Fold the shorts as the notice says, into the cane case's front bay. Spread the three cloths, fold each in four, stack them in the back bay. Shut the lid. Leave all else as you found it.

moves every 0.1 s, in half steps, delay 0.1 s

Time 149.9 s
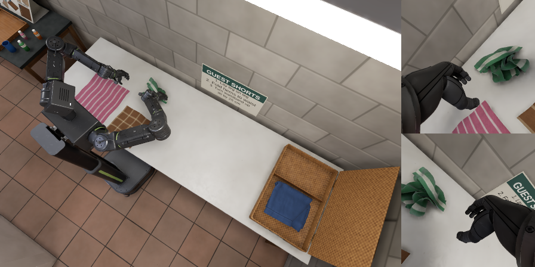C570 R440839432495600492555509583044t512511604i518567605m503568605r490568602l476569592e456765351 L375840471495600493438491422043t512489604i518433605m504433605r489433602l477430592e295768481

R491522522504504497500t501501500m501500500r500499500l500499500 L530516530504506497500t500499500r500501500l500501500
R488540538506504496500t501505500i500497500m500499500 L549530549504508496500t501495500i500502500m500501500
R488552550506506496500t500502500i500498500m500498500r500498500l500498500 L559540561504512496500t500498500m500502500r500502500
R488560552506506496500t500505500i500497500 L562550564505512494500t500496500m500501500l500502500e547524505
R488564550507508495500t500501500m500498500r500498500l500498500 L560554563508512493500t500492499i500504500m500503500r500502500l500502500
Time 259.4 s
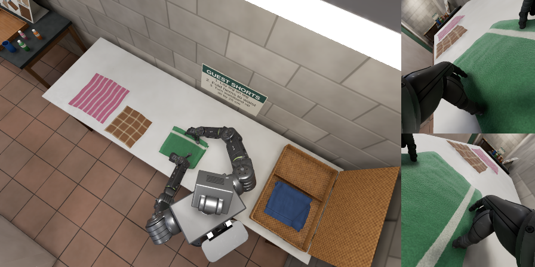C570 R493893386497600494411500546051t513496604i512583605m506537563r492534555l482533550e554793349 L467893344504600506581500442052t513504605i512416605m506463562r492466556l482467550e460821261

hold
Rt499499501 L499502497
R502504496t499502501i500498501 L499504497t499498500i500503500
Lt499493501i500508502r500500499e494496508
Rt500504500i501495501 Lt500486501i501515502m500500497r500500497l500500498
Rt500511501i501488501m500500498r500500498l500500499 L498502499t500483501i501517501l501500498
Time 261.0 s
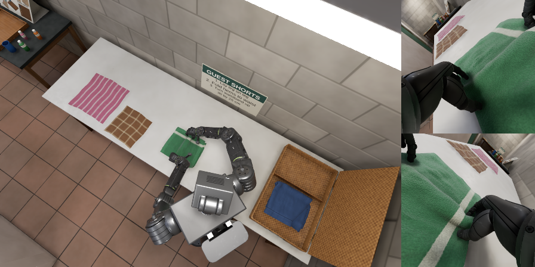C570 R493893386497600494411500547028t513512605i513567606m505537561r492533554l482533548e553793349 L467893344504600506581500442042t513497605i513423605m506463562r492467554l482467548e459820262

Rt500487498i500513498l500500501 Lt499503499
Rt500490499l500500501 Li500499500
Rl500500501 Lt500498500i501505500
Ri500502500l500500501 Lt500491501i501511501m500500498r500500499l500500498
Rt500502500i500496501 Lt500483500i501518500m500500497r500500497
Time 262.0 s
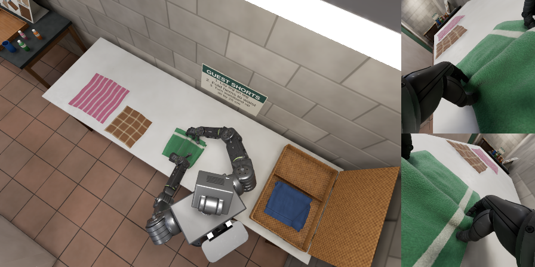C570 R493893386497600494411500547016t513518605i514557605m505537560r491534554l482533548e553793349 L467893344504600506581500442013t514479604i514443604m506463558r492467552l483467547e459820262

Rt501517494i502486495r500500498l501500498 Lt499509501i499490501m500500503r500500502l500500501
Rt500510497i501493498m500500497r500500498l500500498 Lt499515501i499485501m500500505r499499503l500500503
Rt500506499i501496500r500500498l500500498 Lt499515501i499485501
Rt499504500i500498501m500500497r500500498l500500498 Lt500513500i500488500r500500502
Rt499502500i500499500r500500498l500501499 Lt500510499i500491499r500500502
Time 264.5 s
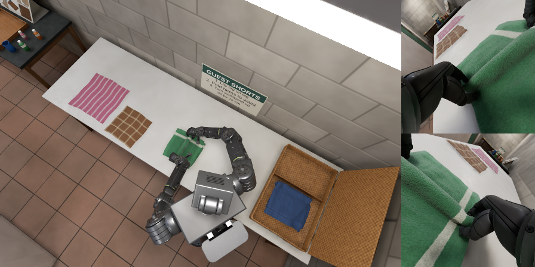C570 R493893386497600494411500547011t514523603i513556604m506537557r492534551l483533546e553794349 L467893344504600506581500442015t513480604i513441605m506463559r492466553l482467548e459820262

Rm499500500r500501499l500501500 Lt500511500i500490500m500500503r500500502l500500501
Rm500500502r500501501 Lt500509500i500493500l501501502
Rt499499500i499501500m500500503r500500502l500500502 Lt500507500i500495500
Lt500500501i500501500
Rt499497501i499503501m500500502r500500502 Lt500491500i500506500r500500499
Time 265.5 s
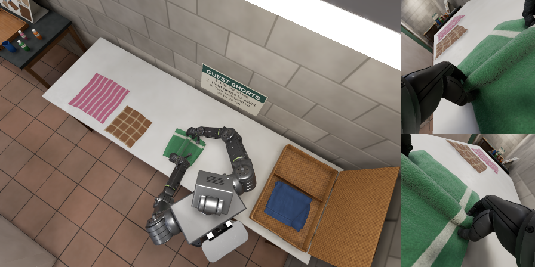C570 R493893386497600494411500547021t513516604i513562605m505536562r492534554l482532550e553794349 L467893344504600506581500442005t513472602i514447603m506463559r492467553l482467548e459820262

Ri499508500 Lt500499500i500501500r500500498l501500498
Lt500499500i500501500m500500497r500500498l500500498
Rt500503500i500498500 Lt500500501i500501500m500500499
Rt501510500i501491500m500500499r500500499l500501499 Lt499505501i499496501m500500502r499500501l500500501
Rt501518498i502483498m500500497r500500497l501500498 Lt499510501i499492501m500500505r499499503l500499503
Rt501523495i502477495l501500498 Lt499512501i499491501m500500503r500500503l500500503
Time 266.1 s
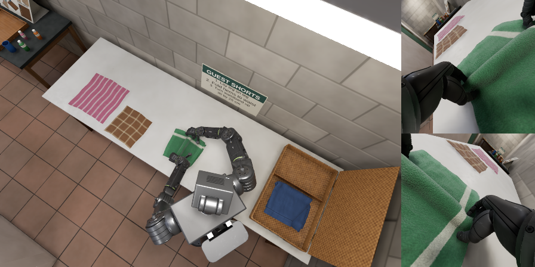C570 R493893386497600494411500547025t513513604i513566605m505536562r492534555l482533550e553794349 L467893344504600506581500442007t513474603i513445604m506463556r492467550l483467545e459820262

Rt500516496i501485496m500500497l501500498 Lt500511501i500491501m500500502l500500503
Rt500508499i500493499m500500497r499500498l500500498 Lt500509501i500493501m500500503r500500502
Rt499503500i500497500r499500498l500500498 Lt500507500i500494500
Rt499502500i500499500m500500497r500500498l500500498 Ll500500501
Rt499500500m500500499 Lt500502500i500499500r500500501
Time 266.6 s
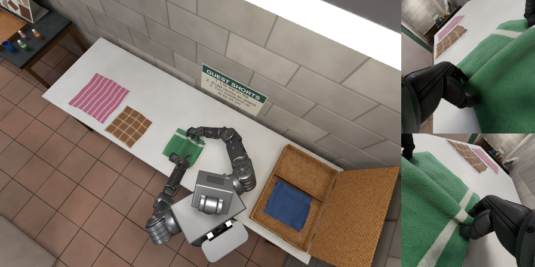C570 R493893386497600494411500547007t514525603i513554604m505536557r491534551l482533546e553794349 L467893344504600506581500442024t513486604i513436605m506464562r492467554l482467550e459820262

Rt499497501i500503501m500500502r500500502l500500501 Lt500494500i500505500
Rt499493501i499507501m500500504r500499503l500500503 Lt501483498i501515498m500500498r500499499l500500498
Rt499492501i499508501r500500505 Lt502473493i503525493m500500497r500500497
Rt499491501i499508501 Lt502475493i503523493l501500498
Rt499492501i499507501m500500502r500500502l500500501 Lt501488497i501511497m500500497r500500498l501499498
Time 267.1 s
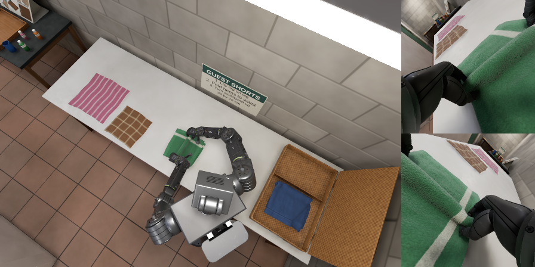C570 R493893386497600494411500547013t513521604i513558604m506536559r492534554l482533548e553794349 L467893344504600506581500442004t513472602i514449603m506464560r492466553l482467548e459820262

Rt499492501i499507501m500500503l500500502 Lt500495499i500505499m500500497r500500498
Rt499493501 Lt500497500i500503500r500500498l500500498
Rt500498501i500501501 Lt500498500i500502500
Rt500504500i500497500 Lt500502501i499498501m500500502r500500501l501500501
Rt501510499i501492499m500500498r500501498l500500499 Lt500507501i499494501m500501503r500500504l500500502
Rt501514497i501488497m500500497r500500497l501500498 Lt500508501i499492501m500501504r500500503
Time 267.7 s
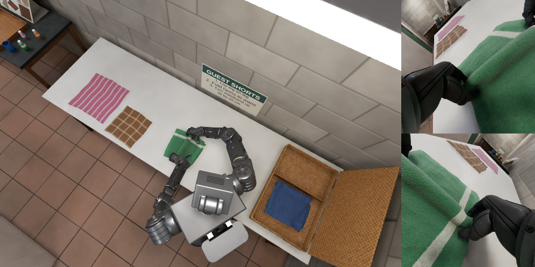C570 R493893386497600494411500547019t513517605i513561605m506536562r492533555l482533550e553793349 L467893344504600506581500442006t513474603i513447604m506464558r492466551l483467547e459820262

Rt501511498i501491498 Lt499508501i499493501l500500501
Rt500505499i500496500m500500497r500500498l501500498 Lt499507501i499494501r500500502l500500501
Rt499502500i500499501r500500498l500500498 Lt499506501i499495501m499499501l500500501
Rt499501500i500500501m500500498l500500498 Lt500506501l500500501
Lt500497500i500502500m500499501l500500501
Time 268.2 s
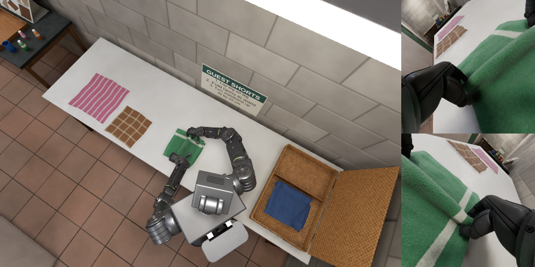C570 R493893386497600494411500547009t513524604i513555605m506536557r492534551l482533547e553794349 L467893344504600506581500442017t513482605i513440605m505464561r492467555l482467549e459820262

Rt499499500i500502500m500500502r500500501l500500501 Lt501491499i501508499m500500499r500499499
Rt499497500i499503500m500500504r500500502 Lt501486497i502512497m500500497r500500497l500500498
Rt499496501 Ll501500498
Rt499501500i500499500m500500503r500500503l500500503 Lt501488497i501511497m500500497
Rt500507499i501494499m500500501r500500501l500500501 Lm500500497r500500498l501500498
Rt501513497i502489497m500500498r500501499l500501499 Lr500500498
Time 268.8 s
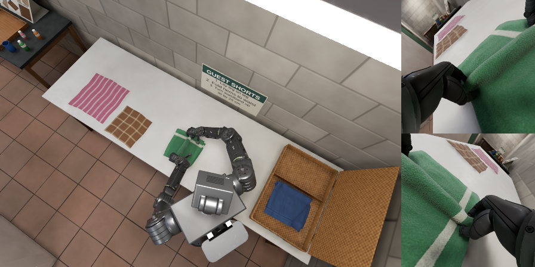C570 R493893386497600494411500547010t513524604i513555604m506536561r492533553l482533548e553794349 L467893344504600506581500442005t513473603i514447604m505464558r492467553l483467547e459820262

Rt501514496i502487496r500500497l501500498 Lt501492498i501507498m500500497r500500498l500500498
Rt501519493i503482493m500500497l501500498 Lt501488497i502511497r500500498l500500498
Rt501518493i502482493m500500497r500500498l501500498 Lr500500498
Rt502524489i504476489r500500498 Lt502481493i503518493m500499499l500499499
Rt503526488i505475488m500500497r500500498l500500498 Lt502478491i503521491r499499499l500499499
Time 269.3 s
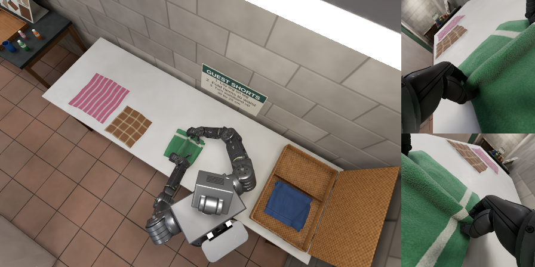C570 R493893386497600494411500547001t514529603i513550603m506536557r492534551l483533546e553794349 L467893344504600506581500442003t513472604i514449604m505464554r492467549l482467545e459820262

Rt503527487i505474487r499500498 Lt503472486i503526486m500499499
Rt503527486i505474486m500500498l500500498 Lt503471485i503527485r500499499l500499499
Rt503528486i506473485m500501498r500501498 Lt504471485r500499499
Rr500501499l500501499 Li505527485
L499502497r500499499
Rt503528486i506472485r500501499 Lt504471485i505528485
Rl500501499 Lr500499499
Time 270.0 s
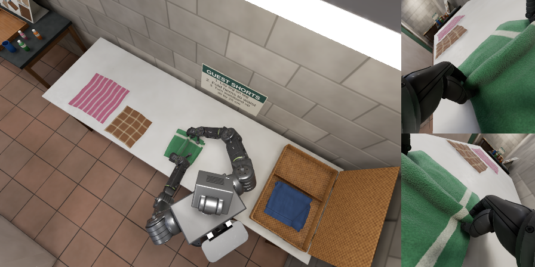C570 R493893386497600494411500546000t514531603i513549604m506537553r492535547l482534543e553794349 L467893344504600506581500442001t513470603i514450604m505462553r492465547l482465543e459820262

Rt503528485r500501499
Rt503529485i506471484r499501499
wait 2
R501486498503500504500 L499484497503500504500
R502466496504500506500 L498464495504500506500
R504440497506500510500 L500442496508500511500t504470485
R504422497509500513500 L501424494509500513500
R504412496509502518500i506470483 L501414494513502515500
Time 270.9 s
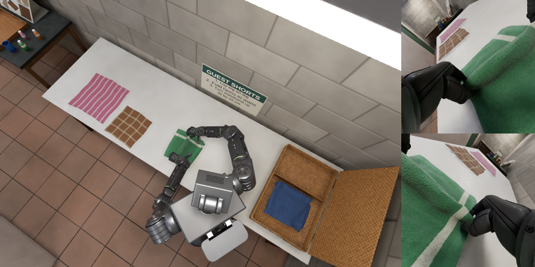C570 R493889386494600496411497546000t514532603i513550605m506537553r491536547l482535543e557790352 L467889344501600508581503442001t513470603i514450604m505463553r492464547l482465543e458821260

R504410497511502519500 L499412497513504518500i506529484
R502408501510504521500 L497412501513504518500e496504482
R500408504510506521500t503529485 L494412508515506519500e510506480
R501408507512506521500 L489410513515506519500e523510480
R500410509512506521500 L488412514515506519500e532510480
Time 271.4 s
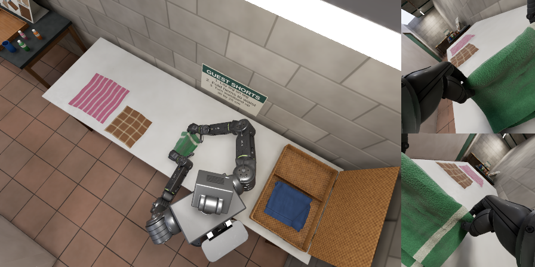C570 R493870386481598503414481548000t514533603i514550605m506537553r491536547l482535543e571778356 L467870345490598517578519440000t513469603i513449605m505463553r492464547l482465543e456822255

R500418509511508519500i506469482 L485418517515506519500i506530483e529506487
R496422512509508518500i506468482 L484424519513508518500
R495428515509510513500 L481430524509510513500
R494432521506512510500e512464508 L479434530507512508500i506531483
R494436526504514506500e500456513 L477438538506514505500
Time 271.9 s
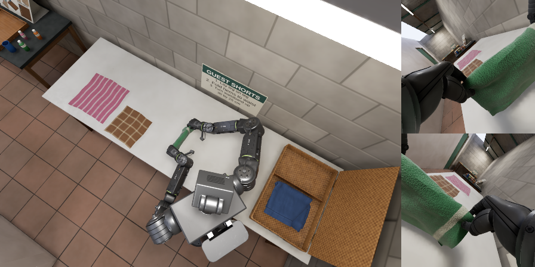C570 R493852389468594513421466551000t513534603i514551605m506537553r491536547l482535543e581772356 L464852350479594527571534439000t513468603i514449605m505462553r492464547l482465543e460823253

R491438531503514504500 L475438546506514505500
R489440535503514504500 L472440551504514504500t503471485
R488442541503514504500 L471442555504514504500
R488446546504514504500 L470444561505514503500
R487448549504514504500 L467448566505514503500t503471484
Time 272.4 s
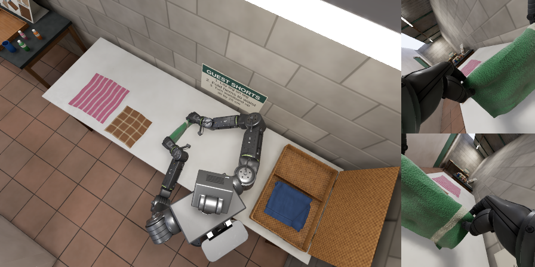C570 R491839397466592518428462558000t513534603i514551606m506537553r491536547l482535543e580763359 L458839361479592532564538433000t514468603i513449605m505462553r492464547l482465543e455820260

R485452553504514504500 L464450572505514503500i507532482
R484456555503514504500 L463456573504514504500e471462559
R488466547503512504500 L468464564504512504500
R491476536503510504500 L475474550504510502500
R493484519 L485484526
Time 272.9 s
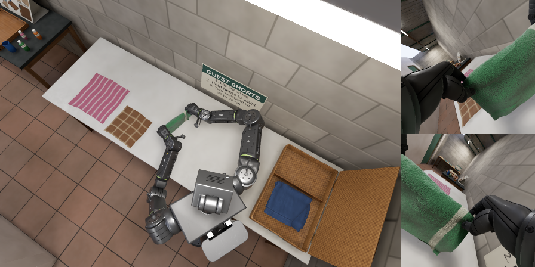C570 R488830409466591524435459564000t513534603i514551606m506537553r491536547l482535543e576758361 L451830377480591537555541428000t514467603i513448605m505463553r492464547l482465543e449814272

L493492510
hold
hold
hold
hold
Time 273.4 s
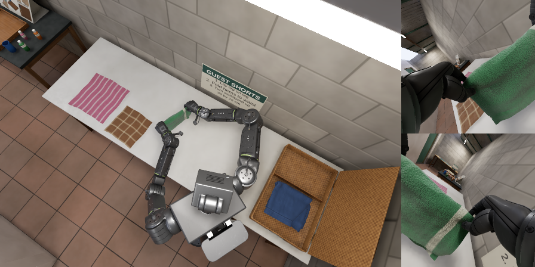C570 R487828412465590525437458565000t513534603i514551606m506537553r491536547l482535543e575758361 L450828381481591538554542427000t514467603i513448605m505463553r492464547l482465543e448812274

hold
hold
L498498495
hold
hold
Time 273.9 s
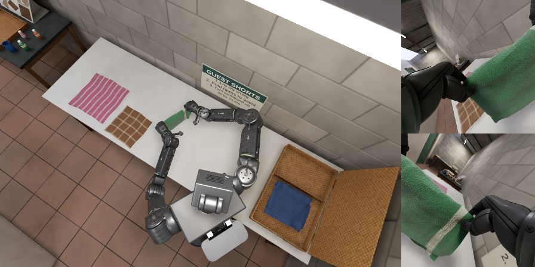C570 R487828412465590525437458565000t513534603i514551606m506537553r491536547l482535543e575758361 L450828381481591538554542427000t514467603i513448605m505463553r492464547l482465543e448812274

hold
hold
hold
hold
L500498496502500501500
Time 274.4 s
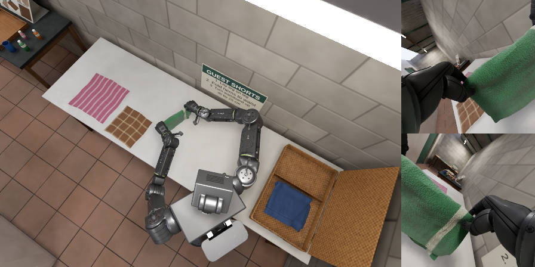C570 R487828412465590525437458565000t513534603i514551606m506537553r491536547l482535543e575758361 L449828380481591538554542427000t514467603i513448605m505463553r492464547l482465543e448812274

hold
hold
hold
hold
hold
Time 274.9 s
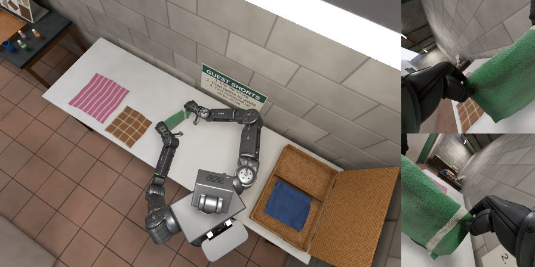C570 R487828412465590525437458565000t513534603i514551606m506537553r491536547l482535543e575758361 L450828380481590539553542427000t514467603i513448605m505463553r492464547l482465543e448812274

hold
hold
hold
hold
hold
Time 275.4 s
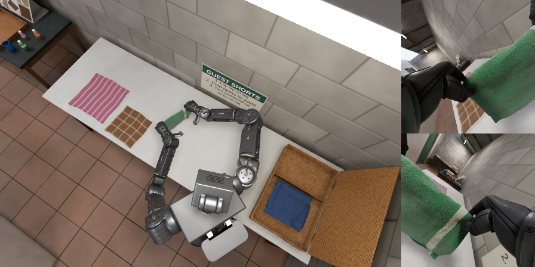C570 R487828412465590525437458565000t513534603i514551606m506537553r491536547l482535543e575758361 L450828380481590538553542427000t514467603i513448605m505463553r492464547l482465543e448812274

hold
hold
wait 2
B500499497
B500498490
B499496481
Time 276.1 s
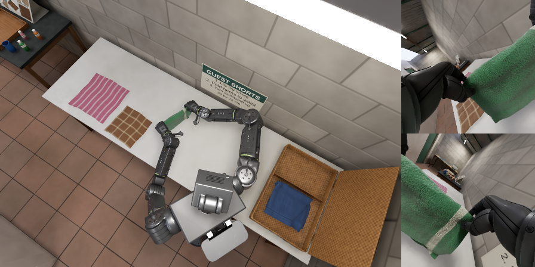C570 R488828412466590526437458565000t513534603i514551606m506537553r491536547l482535543e576758361 L450828381481590539553542427000t515467603i513448605m505463553r492464547l482465543e448812274

B499495473
B499493465
L502498496 B499491457
B498490450
B498489443
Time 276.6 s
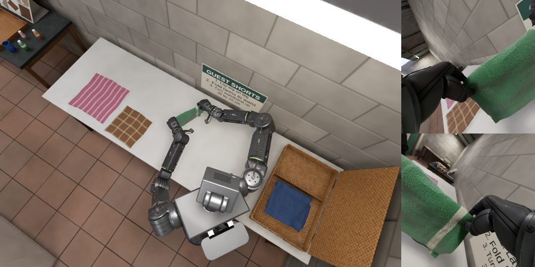C570 R512828416469590530446458573000t512534603i514551606m506537553r491536547l482535543e591758355 L471828390486590541544542421000t515467603i513448605m505463553r492464547l482465543e455812283

B498487437
B497486431
B497485427
Lt501472484 B497484422
B497484419
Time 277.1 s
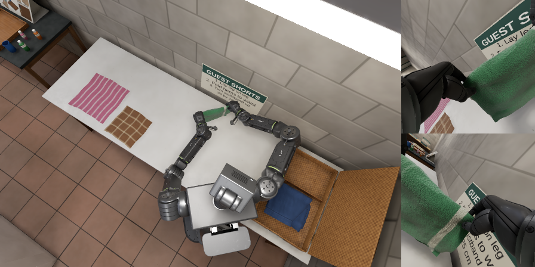C570 R561828415477590536465458584000t512534603i514550605m506537553r491536547l482535543e621758338 L515828399496590543523542412000t517467603i513449605m505463553r492464547l482465543e472812299

Ri506468481 B496483417
B496483416
B497483415
B497483414
Rt506528485 B496483415
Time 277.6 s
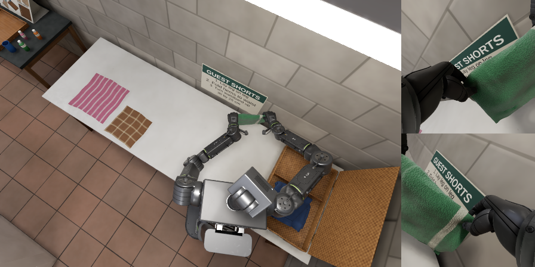C570 R620828397489590542492457590000t511534603i514550605m506537553r491536547l482535543e653758305 L571828396510590542495542410000t519467603i513449605m505463553r492464547l482465543e499812314

B496483418
B497484421
B497485424
L496498500500500500500 B497486428
B497487433
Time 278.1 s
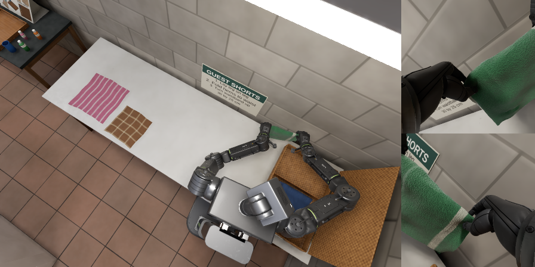C570 R668828364502590543519458589000t510534603i514550605m506537553r491536547l482535543e674758266 L621828377521590537469542415000t521467603i513450605m505463553r492464547l482465543e529812319

B498488439
B498489446
B499490453
B499492461
B499494468
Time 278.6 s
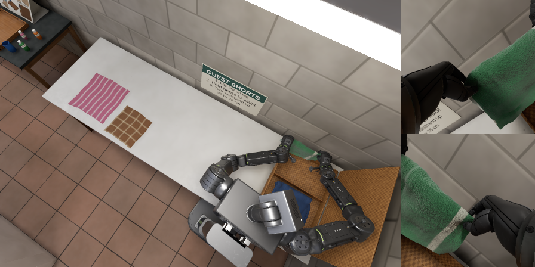C570 R695828333510590542536457583000t509534603i514550605m506537553r491536547l482535543e681758234 L651828356528590532452542423000t522467603i513451605m505463553r492464547l482465543e551812317

B499495476
L493498501 B500497485
B500498494
hold
hold
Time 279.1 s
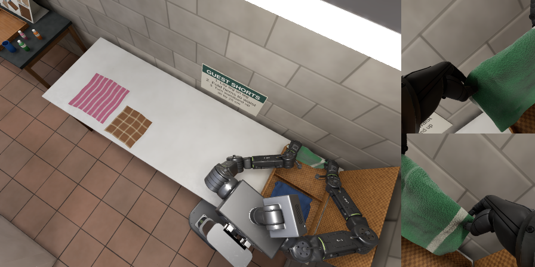C570 R702828323513590541541457581000t509534603i514550605m506537553r491536547l482535543e682758223 L660828348530590530448542426000t522467603i513451605m505463553r492464547l482465543e559812316

hold
hold
hold
hold
hold
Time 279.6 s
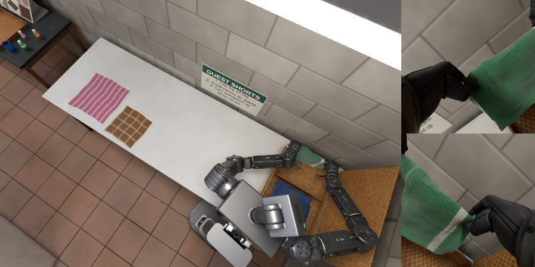C570 R702828323513590541541458581000t509534603i514550605m506537553r491536547l482535543e682758223 L660828348530590530448542426000t522467603i513451605m505463553r492464547l482465543e559812316

hold
hold
hold
hold
hold
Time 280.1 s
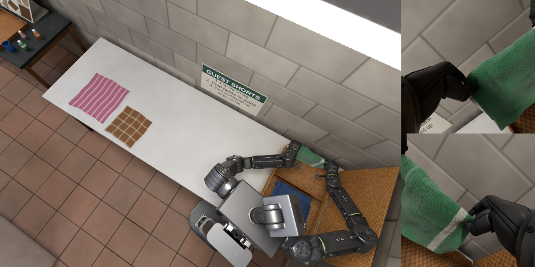C570 R702828323513590541541458581000t509534603i514550605m506537553r491536547l482535543e682758223 L660828348530590530448542426000t522467603i513451605m505463553r492464547l482465543e559812316

hold
hold
hold
hold
hold
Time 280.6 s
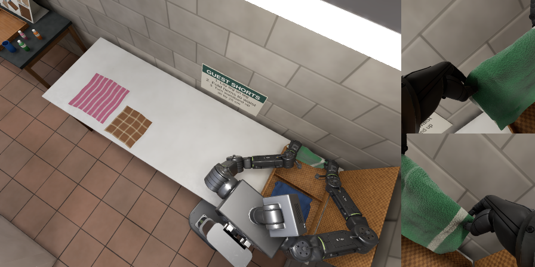C570 R702828323513590541541458581000t509534603i514550605m506537553r491536547l482535543e682758223 L660828348530590530448542426000t522467603i513451605m505463553r492464547l482465543e559812316

R507498504 L509500504
R520500510 L521500511
R537502516500502500500 L538500517500502500500e538470514
R548502520 L549500522e546458525
R554502522 L555502525e552450530
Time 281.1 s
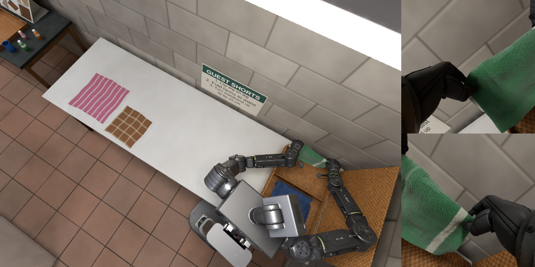C570 R706828325513590541542458580000t509534603i514550605m506537553r491536547l482535543e681759225 L664828350530590530447542426000t522467603i513451605m505463553r492464547l482465543e562810316

R554502522500502500500 L554502527500502500500e555444528
R554502522 L555502525e559440520
R553500520501504498500 L553500524e560436514
R543502517 L546500521e554442504
R532500512 L532498516e542454501
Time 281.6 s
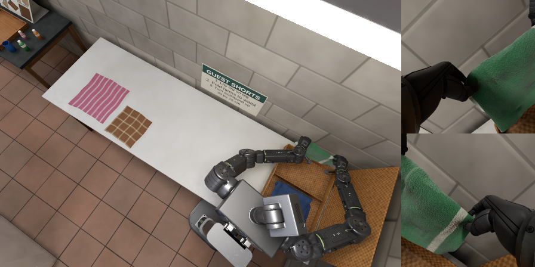C570 R719830330513590541543458580000t509534603i514550605m506537553r491536547l482535543e680763231 L677830356530591530446542427000t522467603i513451605m505463553r492464547l482465543e573799321

L515496510
R504496502 L504496504
hold
hold
hold
